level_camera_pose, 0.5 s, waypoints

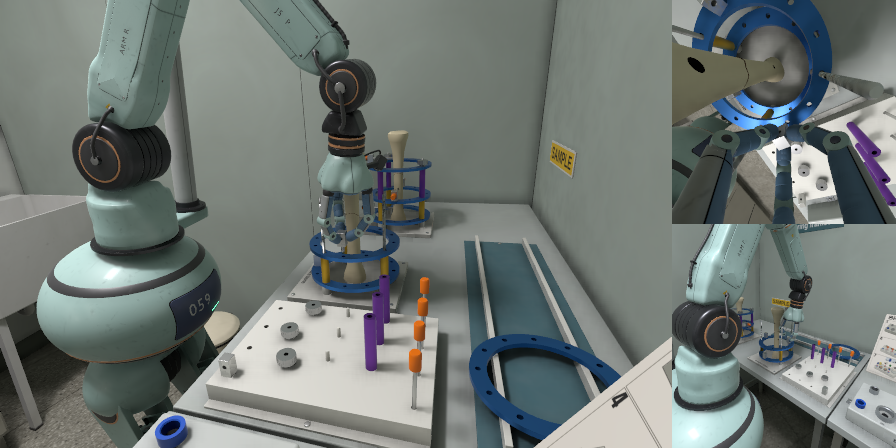R -1 234 618, -8 99 12, 24 13 -96, 13, tips 0 -16 146, 11 6 145, -14 8 146. Base. Camera 349, -2 33 94, 100 6 0
R500559404492599512524513404013t500500500i500500500m500500500 B500500500

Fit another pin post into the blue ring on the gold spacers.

R500562404489599509524511404000t500507497i498498499m506493496
